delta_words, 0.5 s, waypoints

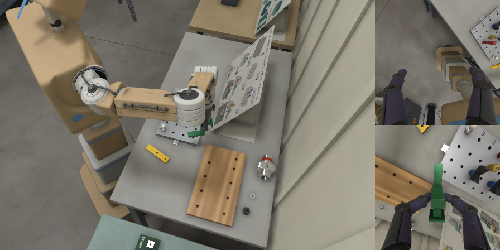R 70 1037 677, -1 100 0, -16 0 99, 18, tips 0 -17 145, 0 17 145. L -276 810 1160, 0 100 0, 55 0 -84, 126, tips 0 75 146, 0 -74 147. Base. Camera 1207, 0 84 55, 100 0 0

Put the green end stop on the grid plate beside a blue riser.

R left 45 down 7 away 54 ccw 42 close 15t500520491i500471486 L away 1 tipaway 0 B500500500
